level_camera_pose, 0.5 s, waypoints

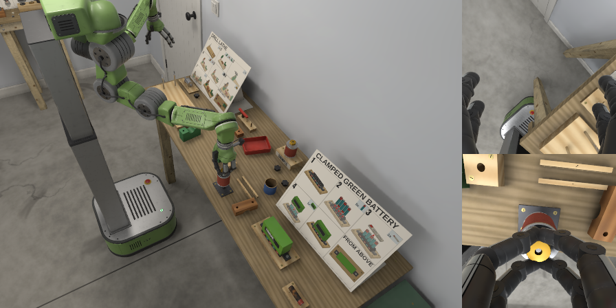R 14 991 821, 0 100 -1, 60 0 -80, 0, tips 20 -4 146, 18 5 145, -18 5 146, -18 -5 145. L -374 925 1723, 10 98 18, 97 -5 -25, 126, tips 18 74 147, 18 -74 147, -18 -74 147, -18 74 147. Base. Camera 1113, 3 74 68, 100 -4 0
R503748455500600499560500420000t500500500i500500500m500500500r500500500 L407731681510598518597495475126t500500500i500500500m500500500r500500500 B500500500

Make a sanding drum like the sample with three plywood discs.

R504747455500600500477500403000t498525484i500467477m500464474r500532477
